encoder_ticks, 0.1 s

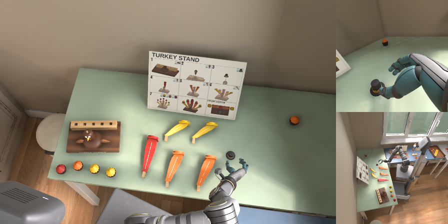R joints 60 63 23 113 -30 -47 50, 507 -191 52, 69 43 -58, 53 -85 0, 43, tips 13 12 104, 18 67 105, 3 68 105. Torso joints 586. Base. Camera -3 -155 1474, 38 21 -90, 43 -90 -2
2735,2768,2309,3338,1711,1517,2616,43,13,12,104,18,67,105,3,68,105,586,0,0,2048

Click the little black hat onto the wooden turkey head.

2711,2792,2311,3313,1733,1516,2603,43,13,11,104,18,67,105,3,67,105,586,0,0,2048
